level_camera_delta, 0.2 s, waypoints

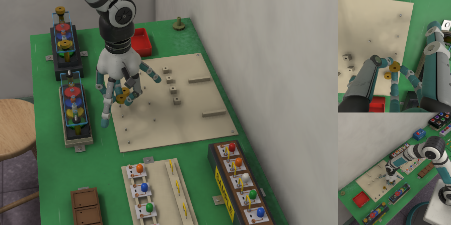R -109 852 1021, 0 100 0, -81 0 58, 24, tips 0 -19 147, 101 -33 139, 12 17 147, -12 17 147, -103 -34 137. Base. Camera 904, 1 66 75, 100 -1 0

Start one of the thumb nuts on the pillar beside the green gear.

R483478484500485500485t500506498i499500500m497496497r504494497l504502503
